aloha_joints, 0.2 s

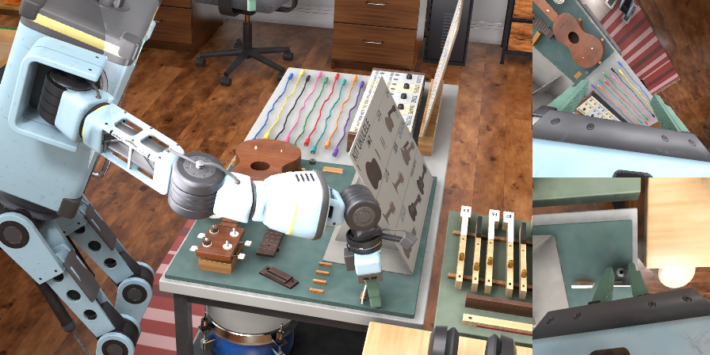R joints 93 37 -76 48 -106 69 13, 671 -402 828, 21 -1 -98, -3 -100 0, 26. L joints 151 58 -90 114 123 -110 87, 366 282 1210, 0 0 -100, -42 91 0, 110. Torso joints 439. Base. Camera 494 -1782 1878, -3 87 -49, 100 4 1
[2.634, 1.021, -1.567, 1.998, 2.146, -1.923, 1.521, 1.00, 1.630, 0.640, -1.327, 0.841, -1.847, 1.208, 0.230, 0.24, 0.439, 0.000, 0.000, 0.000]

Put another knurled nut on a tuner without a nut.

[2.634, 1.021, -1.567, 1.998, 2.145, -1.923, 1.521, 1.00, 1.631, 0.639, -1.327, 0.841, -1.849, 1.209, 0.240, 0.00, 0.439, 0.000, 0.000, 0.000]
